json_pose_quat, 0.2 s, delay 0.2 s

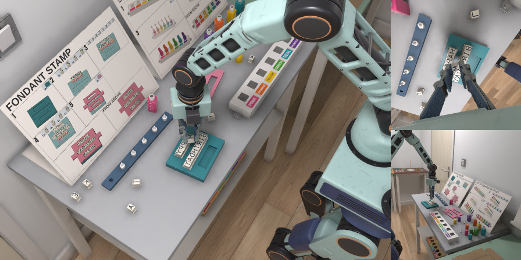R 460 168 88, 0 1 -100, -74 -67 -1, 18. Base. Camera 75 722 1156, 30 -45 -84, -83 -55 0
{"arm": {"position": [0.460, 0.168, 0.088], "rotation": [0.006, -0.913, 0.408, 0.001], "gripper": 0.018}, "base": [0.000, 0.000, 0.000]}

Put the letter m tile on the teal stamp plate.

{"arm": {"position": [0.412, 0.145, 0.076], "rotation": [0.001, -0.771, 0.636, 0.001], "gripper": 0.012}}
